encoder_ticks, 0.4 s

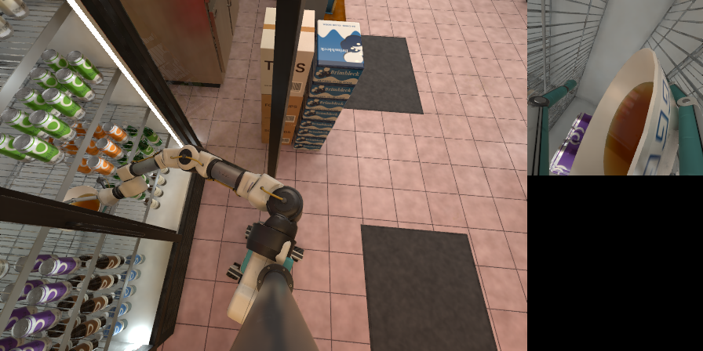R joints 84 12 -112 42 -123 -24 41, 882 125 62, 69 72 -8, -5 -6 -100, 171, tips 0 -90 200, 84 48 199, -77 45 200. Torso joints 323. Base. Head -66 69. Camera 51 -57 942, 14 -33 -93, -92 -40 0
3009,2183,775,2528,649,1773,2510,171,0,-90,200,84,48,199,-77,45,200,323,0,0,2048,1293,2830

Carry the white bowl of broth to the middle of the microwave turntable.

3009,2182,776,2527,649,1774,2510,146,0,-77,202,71,41,204,-63,36,203,323,0,0,2048,1293,2830
